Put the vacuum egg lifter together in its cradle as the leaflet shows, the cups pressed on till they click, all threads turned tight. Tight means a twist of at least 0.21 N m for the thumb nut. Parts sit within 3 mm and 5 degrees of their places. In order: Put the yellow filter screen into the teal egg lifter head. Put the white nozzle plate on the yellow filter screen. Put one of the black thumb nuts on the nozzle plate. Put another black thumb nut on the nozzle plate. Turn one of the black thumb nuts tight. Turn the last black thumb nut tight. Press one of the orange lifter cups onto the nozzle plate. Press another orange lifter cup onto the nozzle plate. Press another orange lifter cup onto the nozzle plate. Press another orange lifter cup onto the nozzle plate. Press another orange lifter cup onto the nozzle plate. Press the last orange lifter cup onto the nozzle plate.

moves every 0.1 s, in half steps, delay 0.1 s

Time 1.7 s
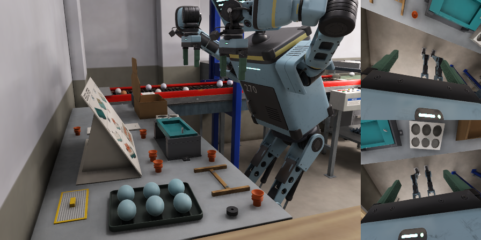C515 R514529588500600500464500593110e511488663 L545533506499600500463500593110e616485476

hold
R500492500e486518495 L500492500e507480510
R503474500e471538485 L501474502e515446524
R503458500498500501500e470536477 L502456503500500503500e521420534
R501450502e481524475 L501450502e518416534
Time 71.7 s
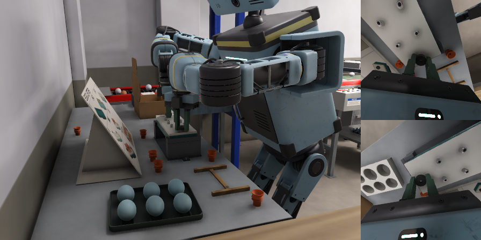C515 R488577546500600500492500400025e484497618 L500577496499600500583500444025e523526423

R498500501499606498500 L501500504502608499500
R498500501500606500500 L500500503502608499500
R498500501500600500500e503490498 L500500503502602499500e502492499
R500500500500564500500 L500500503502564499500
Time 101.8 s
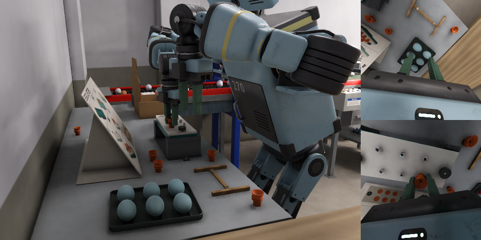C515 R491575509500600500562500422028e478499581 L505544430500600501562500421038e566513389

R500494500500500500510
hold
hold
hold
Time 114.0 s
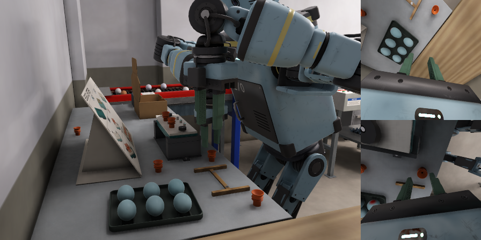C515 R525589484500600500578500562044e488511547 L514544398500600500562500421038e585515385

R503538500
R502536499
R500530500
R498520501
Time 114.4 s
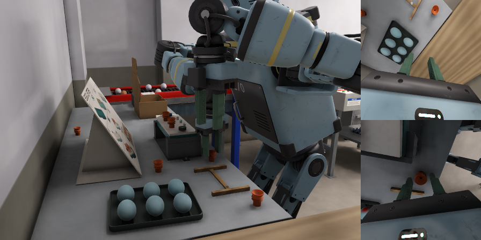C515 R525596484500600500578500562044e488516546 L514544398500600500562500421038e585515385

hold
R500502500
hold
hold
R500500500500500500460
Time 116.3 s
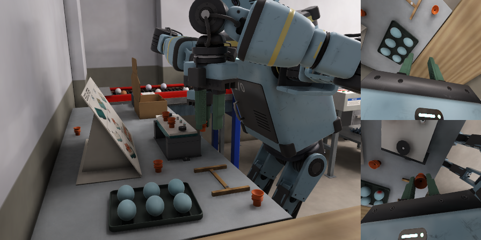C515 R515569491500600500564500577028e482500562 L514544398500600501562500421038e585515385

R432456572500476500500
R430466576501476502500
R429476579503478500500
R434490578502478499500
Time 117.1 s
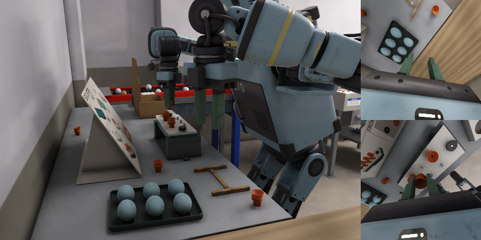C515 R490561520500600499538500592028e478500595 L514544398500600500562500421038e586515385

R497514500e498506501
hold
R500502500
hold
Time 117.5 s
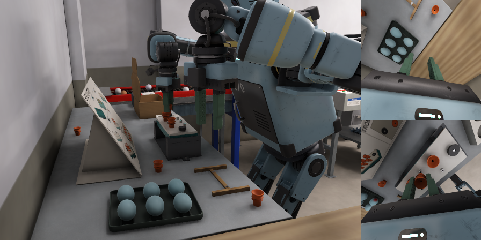C515 R489565520500600500537500593028e477502596 L514544398500600500562501421038e585515385

hold
hold
R500514500
R500528497
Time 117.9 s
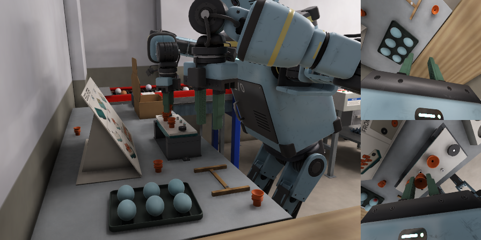C515 R489565520500600500537500593028e477502596 L514544398500600501562500421038e585515385

R500532497
R499526498
R501522502
R501518502
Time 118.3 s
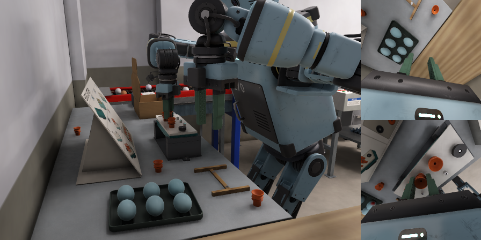C515 R489572520500600500537500593028e477506595 L514544398500600501562500421038e585515385

R500518500
R500516500
R500510500
hold
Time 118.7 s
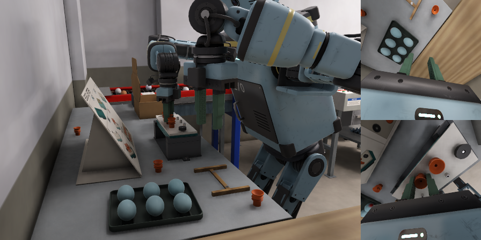C515 R489575520500600500537500593028e476507595 L514544398500600500562500421038e585515385

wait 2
R500514500
R500522500
R500528500
R500534500
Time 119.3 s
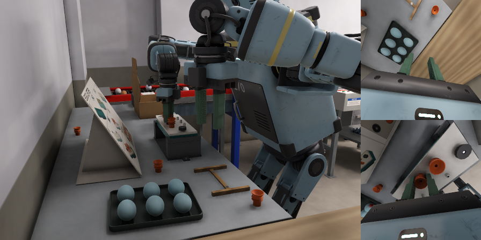C515 R489575520500600500537500593028e476508595 L514544398500600500562500421038e585515385

R500536500
hold
R503520500
R503504500
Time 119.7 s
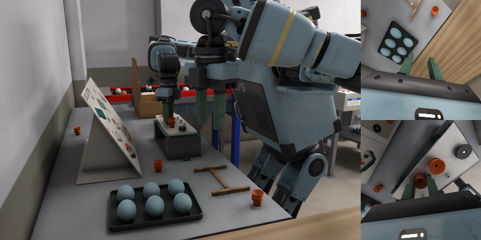C515 R489575520499600499537501593028e476508595 L514544398500600500562500421038e585515385

R503498500
R503494500
hold
hold
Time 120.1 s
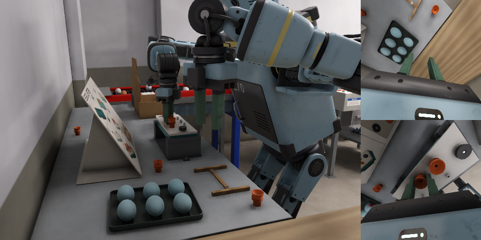C515 R489575520500600499537501593028e476508595 L514544398500600500562500421038e585515385

R500494500
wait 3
R500496500502500499510
hold
hold
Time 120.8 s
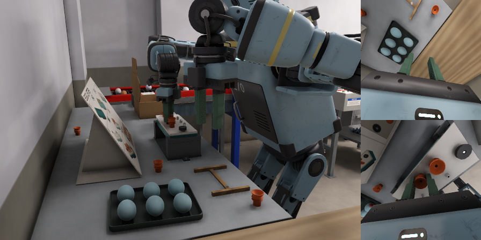C515 R489574520500600500537500593032e476508595 L514544398500600500562500421038e585515385

hold
hold
hold
hold
R500476500e504478502
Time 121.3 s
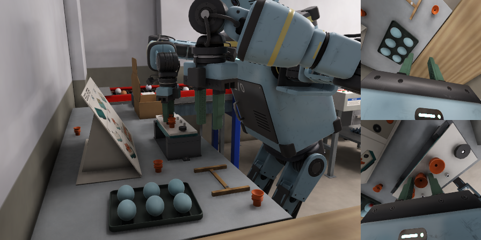C515 R489574520500600500537500593038e476508595 L514544398500600500562500421038e585515385

R498450504e506468508
R485440519500496503500e508468527
R467450540502492503506
R446460561502490506500
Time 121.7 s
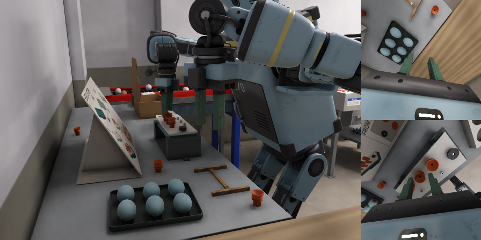C515 R485563524499600501534500594039e478501600 L514544398500600501562500421038e585515385

R431478575502488506500
R423492581502488506500
R424498578503488508500e519504568
R422502576503488508500e521504564
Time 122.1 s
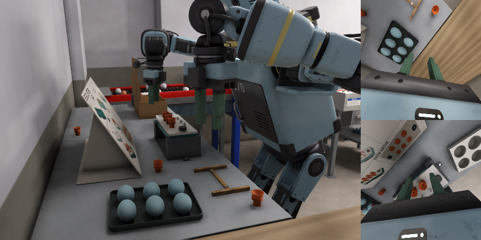C515 R470560541494600501526500597044e481502616 L514544398500600501562500421038e585515385

R421504575503486508500
R418512574503486508500
R416512571502488509500
R415514567502488509500
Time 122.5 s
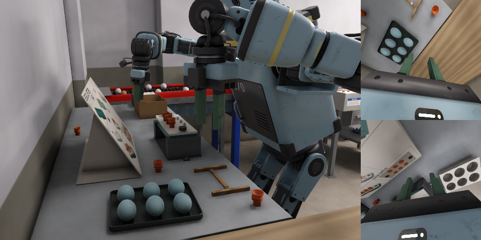C515 R453562556488599502516500599044e486505627 L514544398500600501562500421038e586514385

R416516564502486509500
R412520559502486509500
R409522552500488507500e502510506
R407526546500488507500
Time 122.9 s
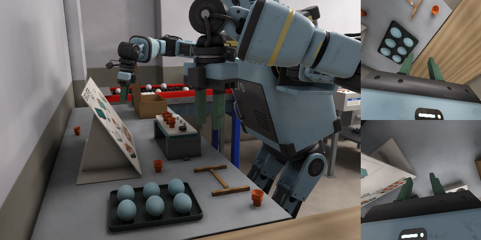C515 R434566569483599501506500600044e487508631 L514544398500600500562500421038e586514385

R403526538502488509500
R401530525502486509500
R397534510502486509500
R400538491499486508500
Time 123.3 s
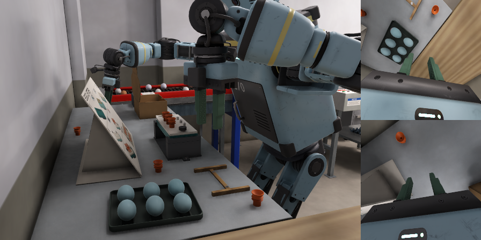C515 R415571575478598500498500600044e485511628 L514544398500600500562500421038e586514385

R404540473499488508500
R416542456499488508500
R430544445499488508500
R453542455500492507500
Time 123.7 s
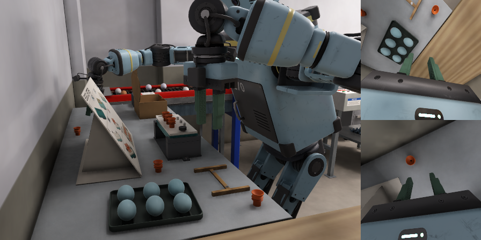C515 R396580570473596497489500599044e478518611 L514544398500600500562500421038e586514385

R474538472501496504500
R489524486
R497512492
R500504497498500501500
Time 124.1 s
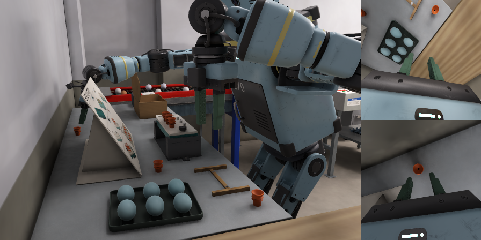C515 R390587565471596496486500599044e476524597 L514544398500600500562500421038e586514385

hold
hold
hold
R489510496498494514500
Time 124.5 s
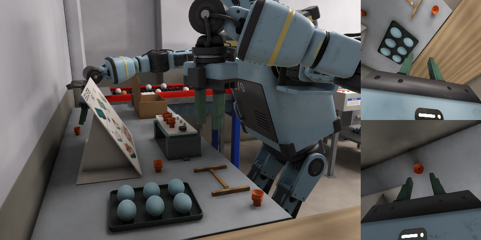C515 R391587565471596496486500599044e476524598 L514544398500600500562500421038e586514385

R480520493495488526500
R478530494495490524500
R478532494496494515500
R480538493499496508500
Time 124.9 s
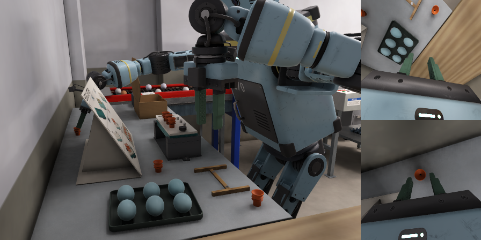C515 R387592564458590491480500598044e477527603 L514544398500600500562500421038e586514385

R481536492
R489524496
R496510498
R498502501
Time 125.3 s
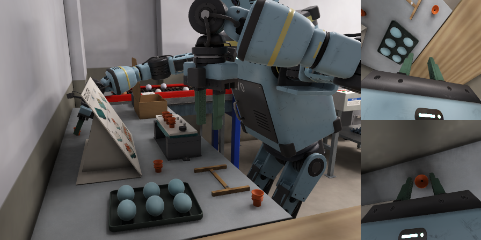C515 R383598563456589491479500598044e477532597 L514544398500600501562500421038e586514385

hold
hold
hold
R500500500500500500460
R500500500500500500460
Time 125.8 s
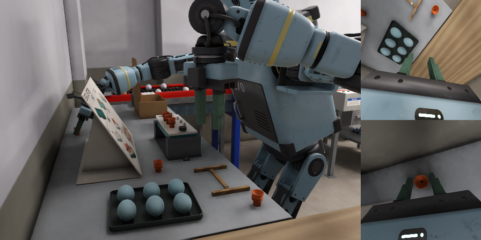C515 R383598563456589490479500598041e477532597 L514544398500600500562500421038e586514385

R500500500500500500466
hold
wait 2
R512476503
R523452507
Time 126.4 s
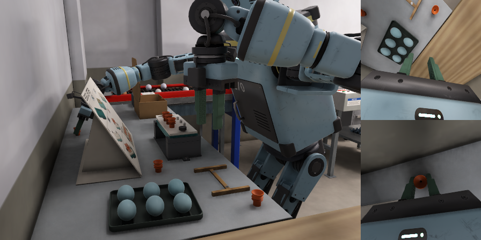C515 R383598563456589490479500598028e477532597 L514544398500600500562500421038e586514385

R534434522500504500500
R545434533500506500500e514446585
R555426543500508500500e523442593
R565426546499510498500e530448590
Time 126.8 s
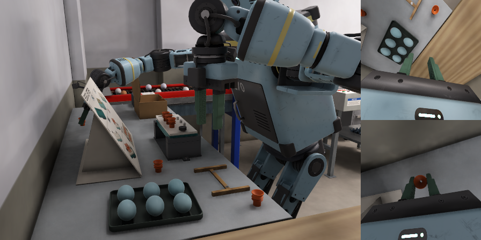C515 R392584568455589492482499598028e480519617 L514544398500600501562500421038e585515385

R572420538499512498500
R578422526499510498500
R582424508500510500500
R584428492502512499500
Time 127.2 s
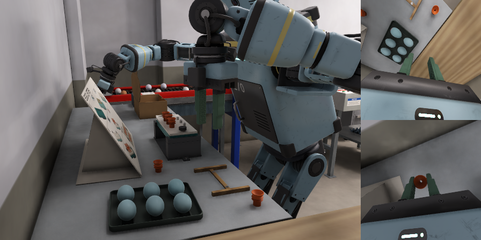C515 R406569574454589494488500599028e486512630 L514544398500600501562501421038e585515385

R586434475500512497500
R585440460499512498500
R587450449499512498500
R587458439502510499500e493466478
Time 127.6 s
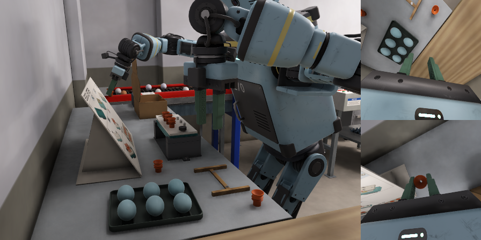C515 R427554569454589499498500600028e490504635 L514544398500600501562500421038e585515385

R585466430502510499500e485462461
R584474426499510498500
R586484425499512498500 L500502500
R584486426500512500500
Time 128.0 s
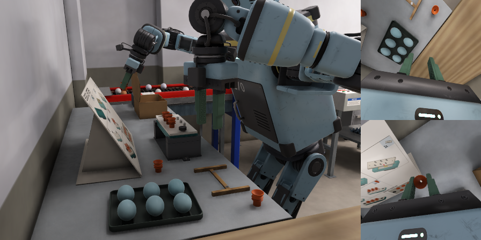C515 R443548556454589502505500600028e488499629 L514544398500600501562500421038e586514385

R586492425500510500500
R586498425499510498500e478472419
R589504425499510498500e481474412
R588508428499510498500e484480406
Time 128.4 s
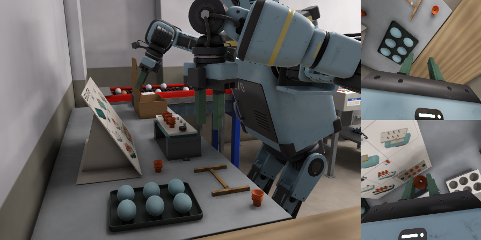C515 R461546540455589506513500599028e483493614 L514544398500600500562500421038e585514385

R590514430499510498500e488486401
R589520432499512498500e494488396
R592526435500512500500
R589530442500510500500
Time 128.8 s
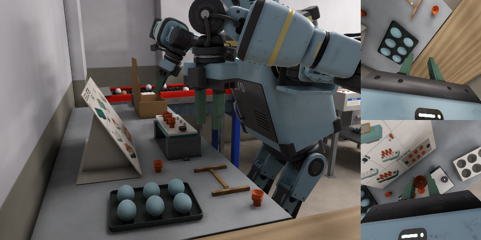C515 R480549525455589510521500598028e481490592 L514544398500600500562500421038e585514385

R587542449499510498500
R577552456499510498500
R552556473499508498500
R528550487
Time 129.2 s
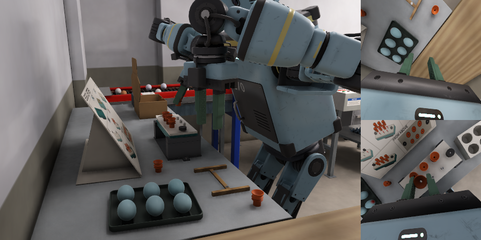C515 R498557514456589513529500596028e482492570 L514544398500600500562500421038e586514385

R510532497
R503514500500500500500
hold
hold
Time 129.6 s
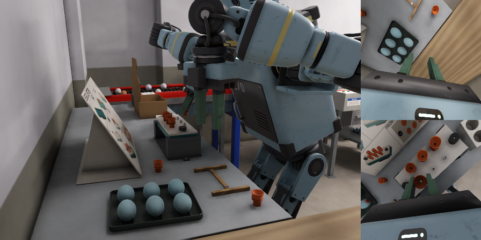C515 R502565512457589514530500595028e483496565 L514544398500600500562500421038e586514385

R497500500
hold
R500502500
hold
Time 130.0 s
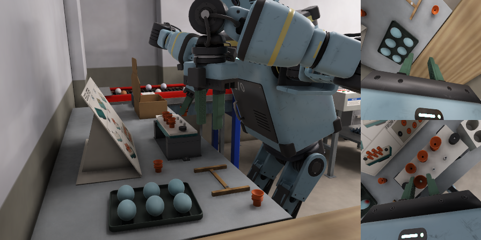C515 R501565512457589514530500595028e482496565 L514544398500600500562500421038e586514385

hold
hold
R500514500
R500530500
R500532500
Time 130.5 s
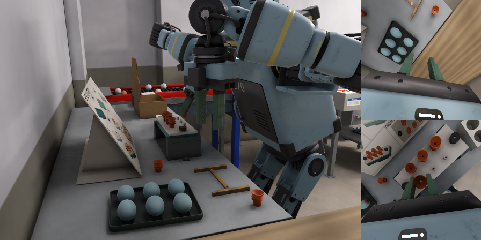C515 R502566512456589514530500595028e482497565 L514544398500600500562500421038e586514385

R500526500
R500520500
R502520499e499504496
R502518499
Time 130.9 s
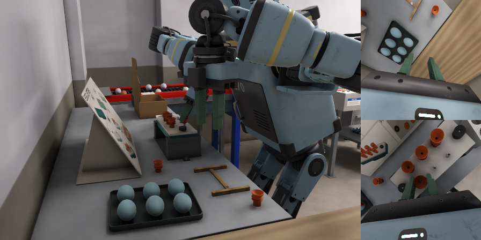C515 R502572512456589514530500595028e482500564 L514544398500600500562500421038e586514385

R500516500
R500510500
hold
hold
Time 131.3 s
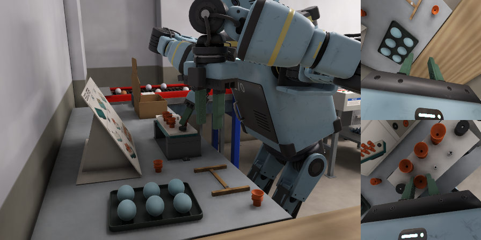C515 R502575512456589514530500595028e482501563 L514544398500600500562500421038e585515385

R498512501
R498518501
R497524502
R497530502
R496532501
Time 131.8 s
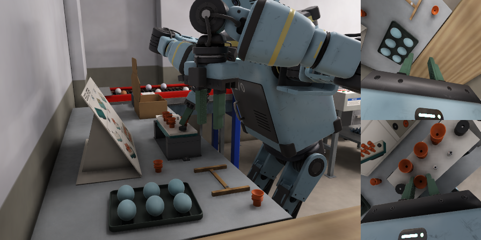C515 R502575512456589514530500595028e482501562 L514544398500600500562500421038e585515385

R496530501
R498516501
R500502500
R502496499
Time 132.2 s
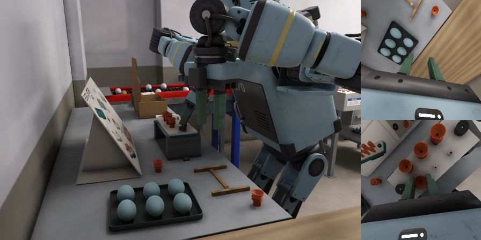C515 R501575512456589514530500595028e482502563 L514544398500600501562500421038e585515385

R502494499
hold
hold
hold
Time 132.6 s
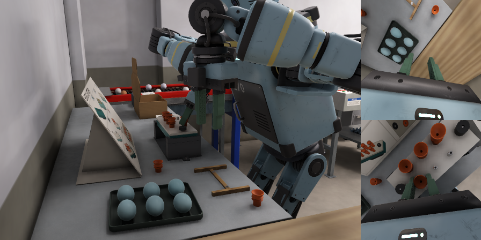C515 R501575512457589514530500595028e482501563 L514544398500600500562500421038e585515385

R503494500500500500510
hold
hold
R500502500
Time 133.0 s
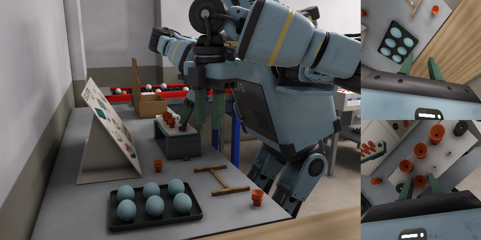C515 R502574512457589514530500595038e482501563 L514544398500600500562500421038e585515385

hold
hold
hold
R500476500 L516518511500492500506
R498450504 L534538522500484500500
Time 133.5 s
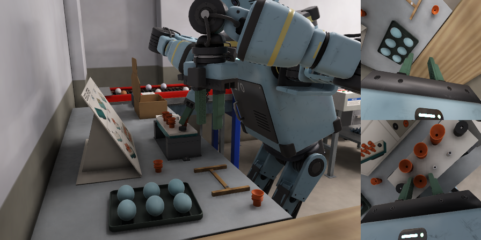C515 R502574512457589514530500595038e482501563 L514544398500600500562500421038e585515385

R490434520499500496500 L552556529500476500500
R482438539498500491500 L561566531500472500500
R470450566496500488500 L564572534500472500500
R462462586496500485500 L564576534500470500500
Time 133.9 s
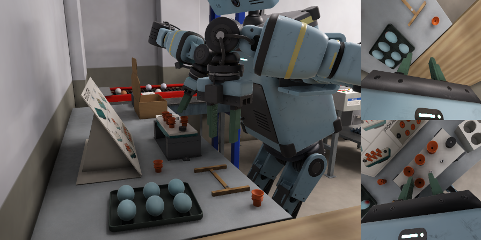C515 R500562516459590513530500595038e481495572 L524555403500600500573500432044e596517385

R463470596496502485500 L564574532500470500500
R465474597496502485500e508500642 L565574529500470500500
R468474600496500485500e522504644 L561572524502472499500
R471472600496500485500e534514640 L550570520503476500500
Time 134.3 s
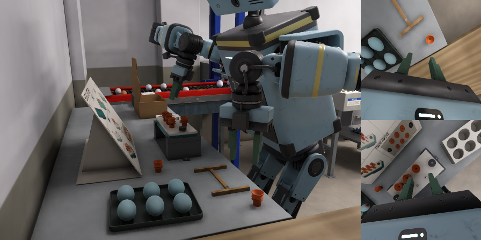C515 R491554539471595509530500595038e482494609 L539573411500600499588500453044e614518388

R472474602496500485500e543520633 L530560513500482500500
R472472602496500485500e554520625 L512544506500490500500
R475472602496502485500e563524616 L501528502
R479468601498502487500e567522602 L500510500
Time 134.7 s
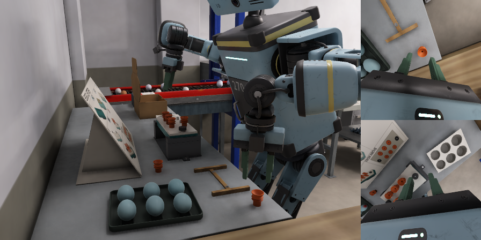C515 R486548560482598505530500595038e493499637 L545585413500600500593500463044e617518388

R483468603496500485500e572526591 L500504500
R485466602496500485500e572528581 L500502500
R488468600496500485500e564528562
R490470593498500487500e559520548
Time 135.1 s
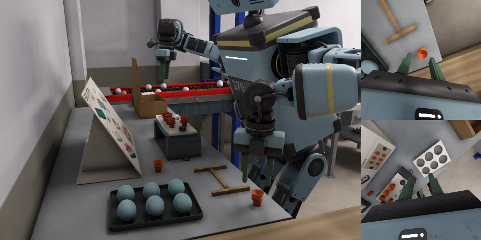C515 R482541583493600501530501595038e508505655 L545586413500600500593500463044e617518388

R494476572500500490500
R498486547500500493500
R500494523
hold
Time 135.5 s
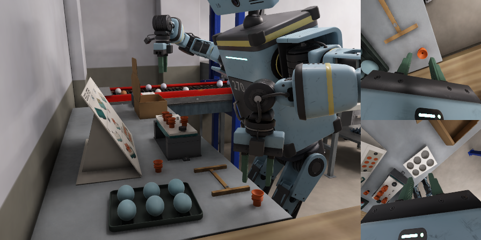C515 R482537595500600500530501595038e515507660 L545586413500600500593500463044e617518388

hold
hold
L503516498
L508532497
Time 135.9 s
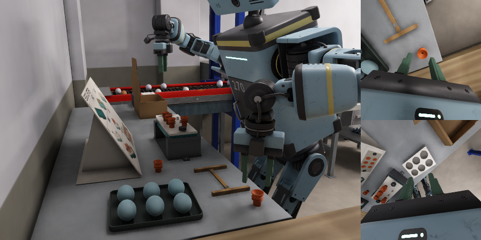C515 R482536596500600500530500595038e515507660 L545586413500600500593500463044e617518388

L508540497
L503538498
L500536500
L498528501
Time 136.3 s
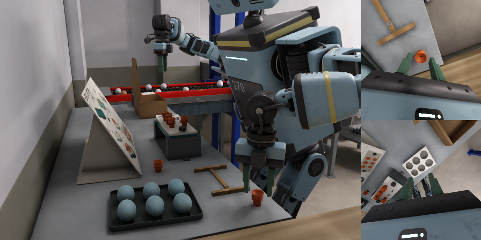C515 R482536596500600500530500595038e515507660 L546595412500600500593500463044e616519388

L500518500
L500510500
hold
hold
